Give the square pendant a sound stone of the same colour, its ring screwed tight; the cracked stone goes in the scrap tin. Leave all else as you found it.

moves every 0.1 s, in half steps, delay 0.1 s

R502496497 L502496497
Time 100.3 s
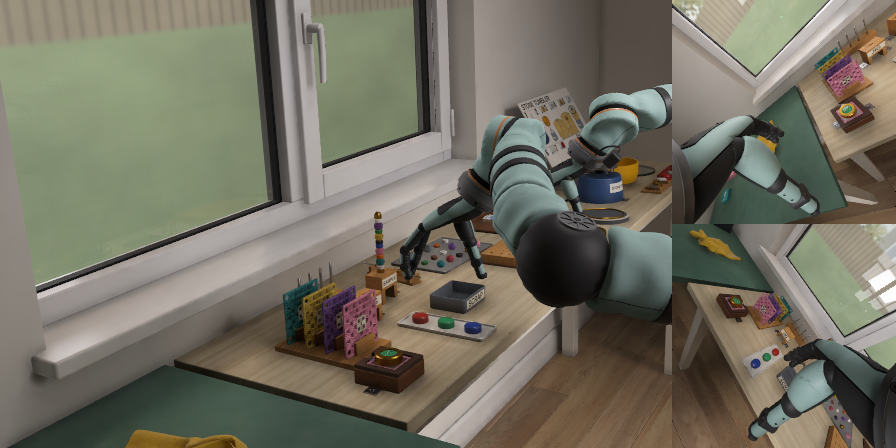C515 R590600601500600500405500530080t513490603i518589604m503590605e684551616 L533593524500600500595500470081t513510603i518411604m503411605e553564442

B502497500
B509491500
B518482500
R497504508 B526473500
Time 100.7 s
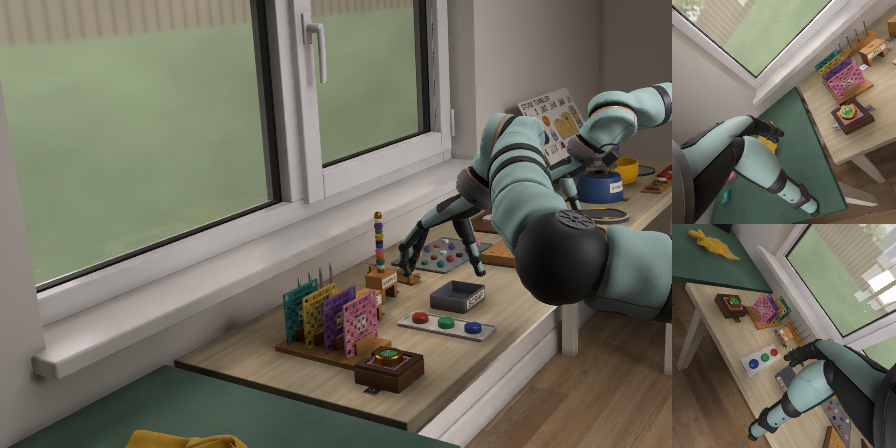C515 R589599603500600500405500530080t513490603i518589604m503590605e683551618 L532593525500600500595500470081t513510603i518411604m503411605e552564445

B532465500
B538460500
B541457499
L504496498 B543455499
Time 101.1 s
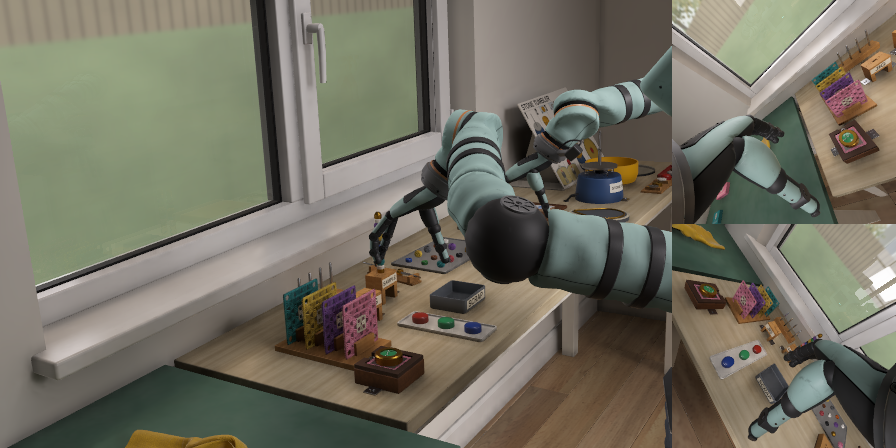C515 R579601624500600500405500530080t513490603i518589604m503590605e674551636 L522593547500600500595500470081t513510603i518411604m503411605e544564463

B542455500
B540457500
L502496497 B536462500
B531468500
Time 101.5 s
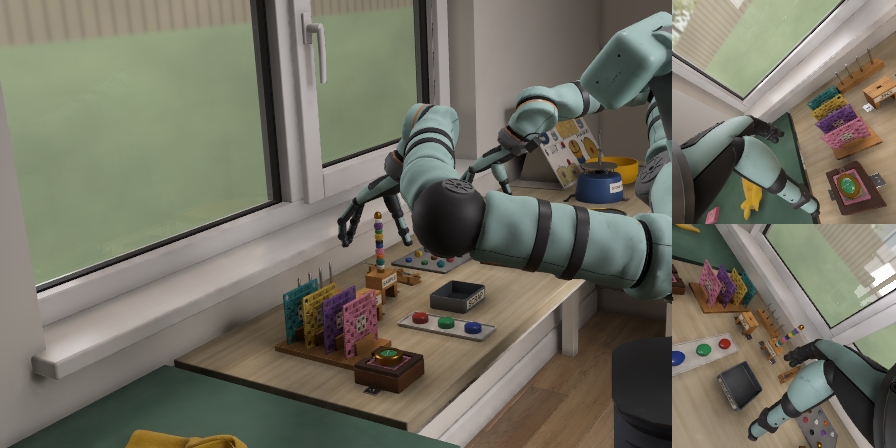C515 R567601648500600499405500530080t513490603i518589604m503590605e663551660 L510594571500600499595500469081t513510603i518411604m503411605e532564487

B523476500
B515484500
hold
hold
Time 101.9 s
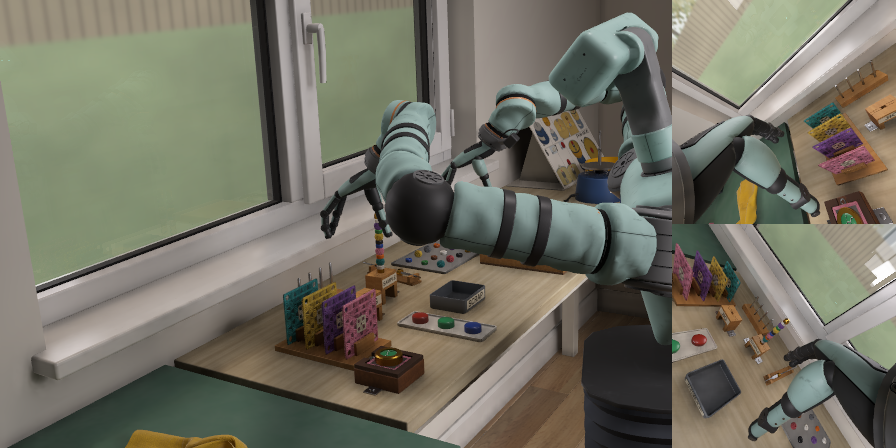C515 R562601660500600499405500530080t513490603i518589604m503590605e656551674 L504594583500600499595500470081t513510603i518411604m503411605e525564500

hold
hold
hold
hold
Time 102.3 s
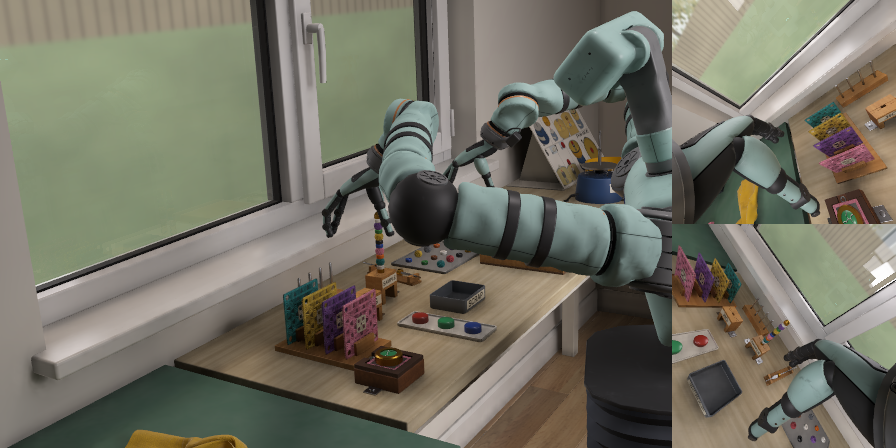C515 R562600659500600500405500530080t513490603i518589604m503590605e656551674 L505593582500600500595500469081t513510603i518411604m503411605e525564501

hold
hold
hold
hold
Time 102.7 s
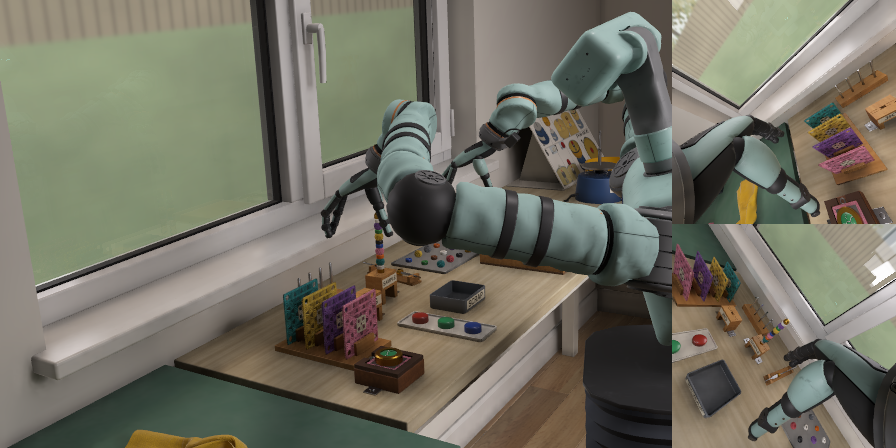C515 R562600659500600500405500530080t513490603i518589604m503590605e656551675 L505593582500600500595500469081t513510603i518411604m503411605e525564501

L503506495500516500500t500498501i500502501m500502500
L506516492500536500500t500493501i500507501m500508500
L507530486500564500500t500489501i500511501m500512500
L509542480500588500500t500487500i500512500m500512500
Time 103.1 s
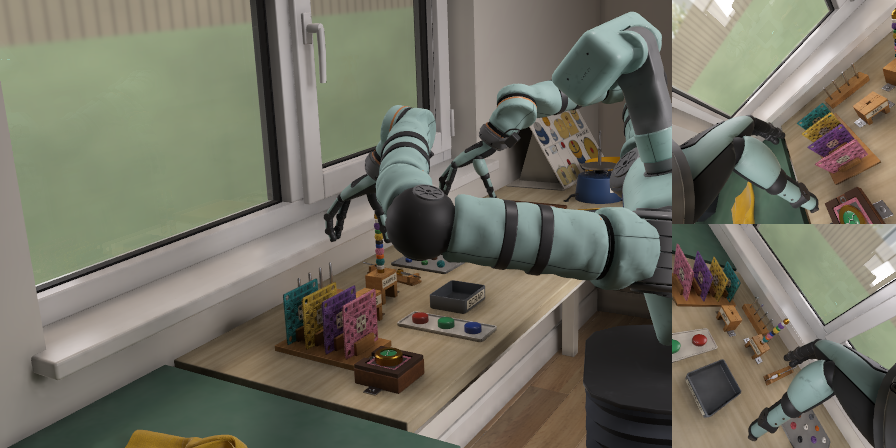C515 R562601659500600499405500530080t513490603i518589604m503590605e656551675 L506596581500600499587500451077t513506604i518416606m503416605e524568498

L512550476501602498500t500495501i500502500m500501500
L512552476501606498500t501481500i500511501m500506500
L512552479500608500500t500499500i500501500m500501500e507588486
L514552480500608500500t500486499i500510500m500506500e507576507
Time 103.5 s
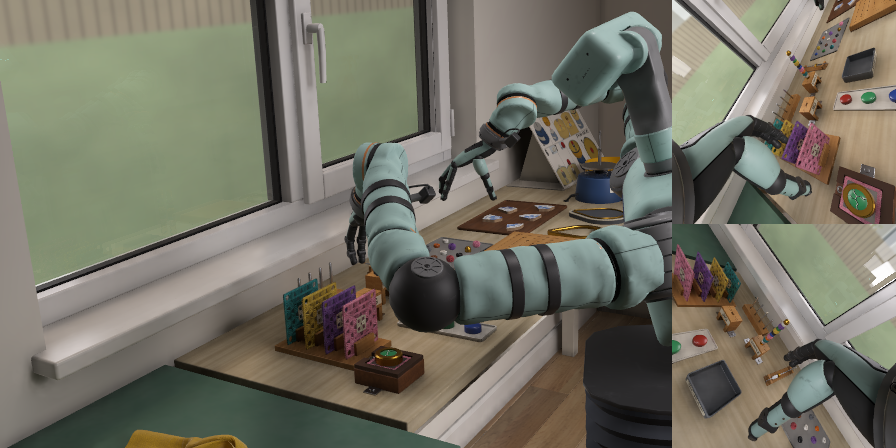C515 R562600659500600500405500530080t513490603i518589604m503590605e656551674 L508608577500600499529499404052t513490605i518427606m503424605e524588487

L514554480501608498500t499506499i500498499m500502500e506558523
L512552479500608500500m500501500e503540538
L513550478500608500500
L515552479500608500500
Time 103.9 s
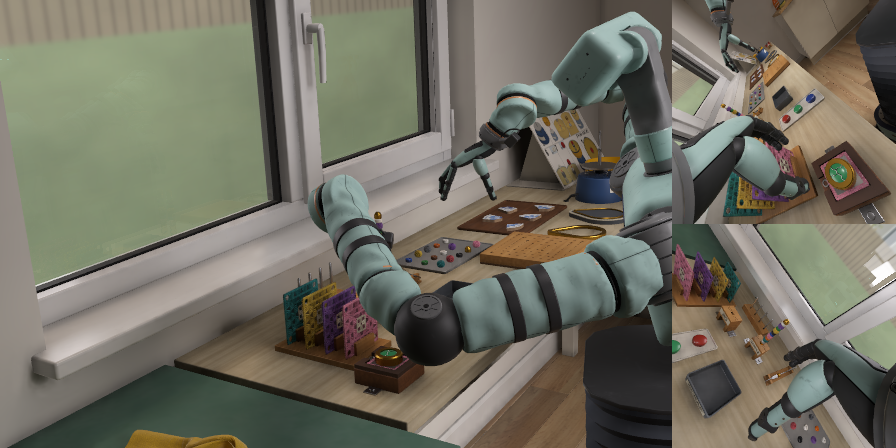C515 R562601659500600500405500530080t513490603i518589604m503590605e656551674 L511620573500600500449500414053t512493605i518427605m504427605e525601491

L514550480500606500500
L511546481499598502500
L509532484499574502500
L505518489499548502500
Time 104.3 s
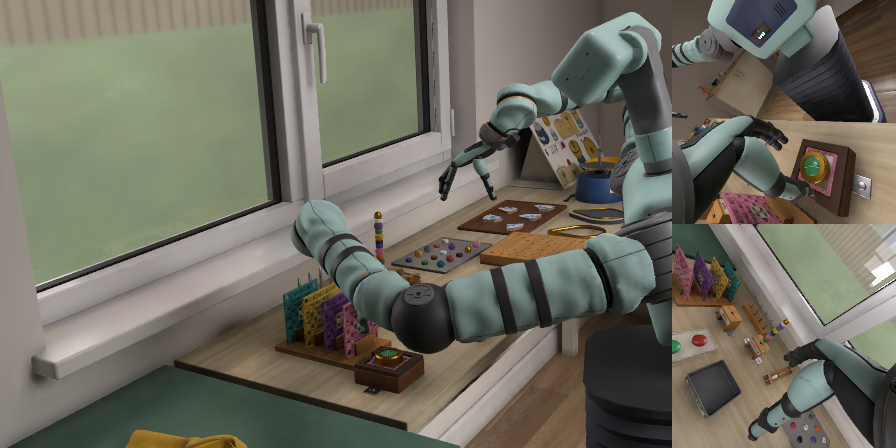C515 R562601659500600500405500530080t513490603i518589604m503590605e656551674 L513631569501600501404501472056t512495604i518426605m504426605e525601502

L503508492499524502500
hold
L501498498499500502500
hold
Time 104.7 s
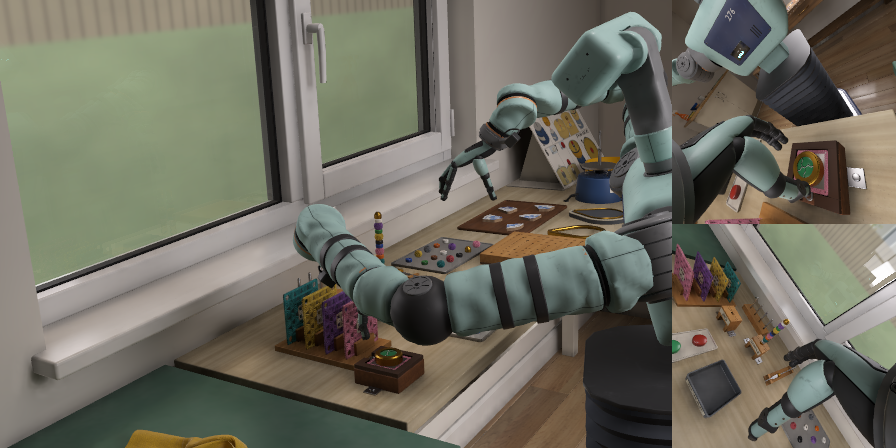C515 R562601659500600500405500530080t513490603i518589604m503590605e656551674 L513633568501600500401501488056t512495604i518426605m504426605e525600506

L502500497
L504516498
L506532499t500496500i500503500m500503500
L503534499t500494500i500505500m500505500
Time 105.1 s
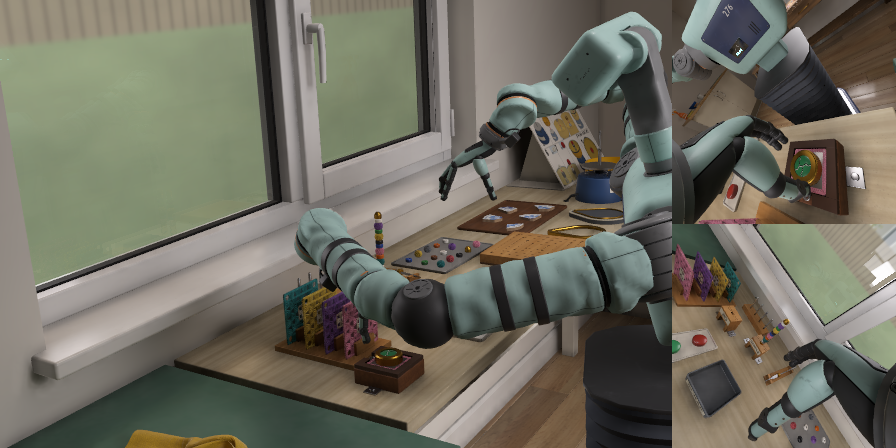C515 R562601659500600500405500530080t513490603i518589604m503590605e656551674 L514635568500600500401500487056t512495604i518426605m504426605e525601506

L501528498i500505500m500505500
L504520498t500495500i500505500m500505500
L504510498t500496500i500505500m500505500
L502502497t501500500i500505500m500505500
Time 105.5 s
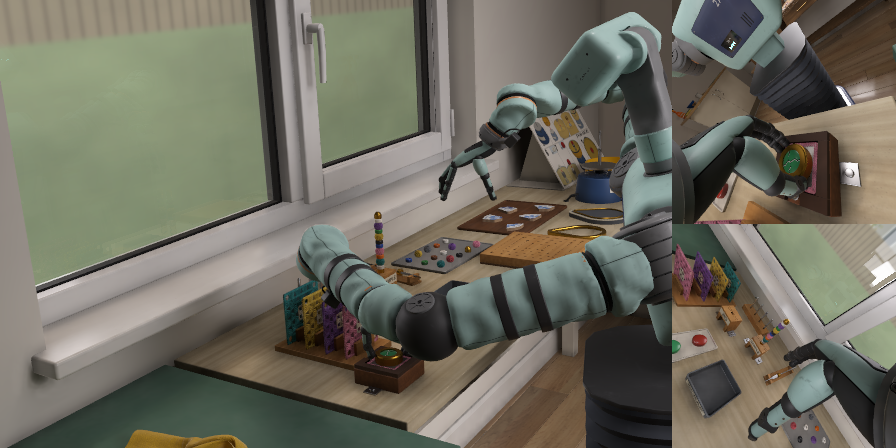C515 R562601659500600500405500530080t513490603i518589604m503590605e656551674 L514642568500600500401500487044t512489604i518433605m504433605e526606506

Li500501500m500505500
Lt501492499i500504499m500502499
Lt502475495i500514497m500506498
L501498498t503461487i499524493m500512496
L501498498t504458484i499526492m500514496
Li499528491m501516495
Lm501516495
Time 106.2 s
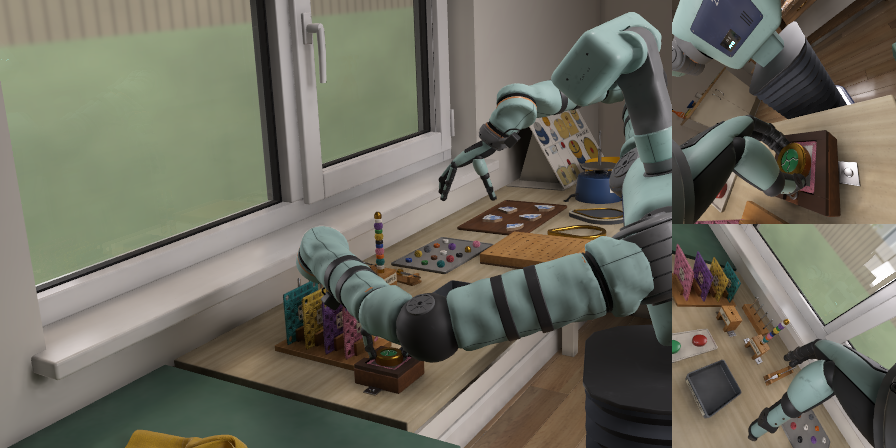C515 R562601659500600500405500530080t513490603i518589604m503590605e656551674 L514642568500600500401500487038t512486604i518435605m503436605e526607506

L501498498500478500500t506459483
L501498498500446500500e508536467
L502498497502418501500
L501500498502398501500
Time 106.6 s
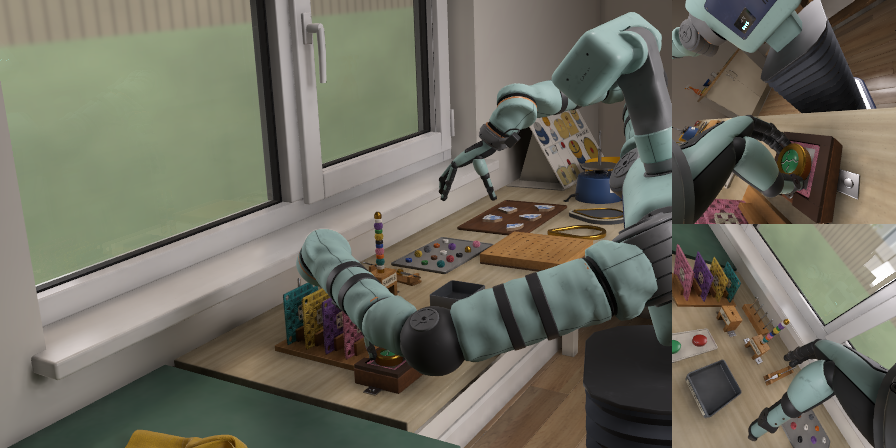C515 R562601659500600500405500530080t513490603i518589604m503590605e656551674 L514642568500600499405500469038t509486604i519437605m504436605e527610503

L500500500500388500500
L500498500500384500500t511458483e529542430
L499500497502384501500
L499500497502386501500e524524448
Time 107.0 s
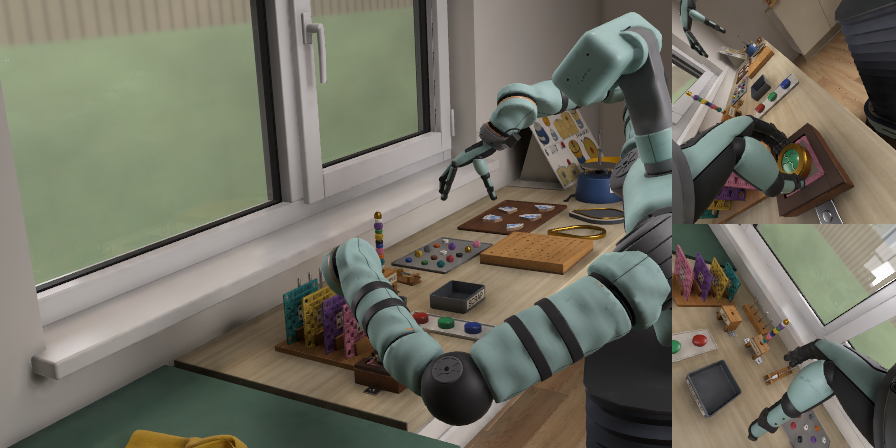C515 R562600659500600500405500530080t513490603i518589604m503590605e656551674 L514642568500600499468499405038t511487604i519437605m503437605e532619487

L501500498502386501500
L501500498502386501500e508508488
L501500498502386501500
L501500498500386500500
